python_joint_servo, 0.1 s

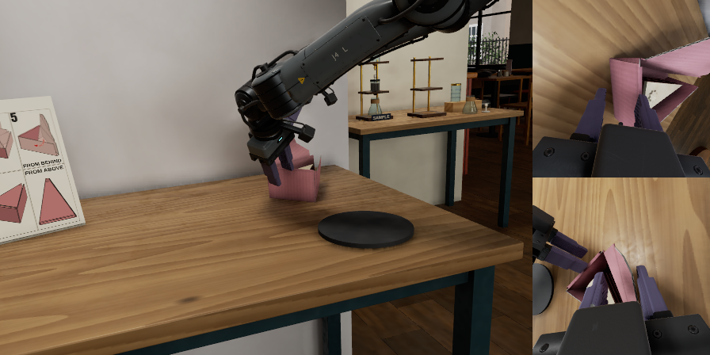R joints 51 4 9 27 -62 -51 2, 686 -121 153, 23 59 -77, 76 -60 -24, 41. L joints 51 -9 16 16 -32 -60 8, 639 10 72, 5 -55 -83, -31 -80 51, 40. Torso joints 546. Base. Camera 255 907 306, 41 -88 -24, -91 -41 -6
right.servo_j([0.893, 0.067, 0.159, 0.479, -1.080, -0.887, 0.044])
right.gripper.move(0.041)
left.servo_j([0.882, -0.162, 0.284, 0.287, -0.555, -1.049, 0.136])
left.gripper.move(0.040)
torso.move(0.546)
base.move(0.000, 0.000, 0.000)

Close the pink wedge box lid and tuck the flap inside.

right.servo_j([0.892, 0.067, 0.159, 0.482, -1.083, -0.888, 0.047])
right.gripper.move(0.008)
left.servo_j([0.875, -0.163, 0.272, 0.296, -0.556, -1.047, 0.142])
left.gripper.move(0.039)
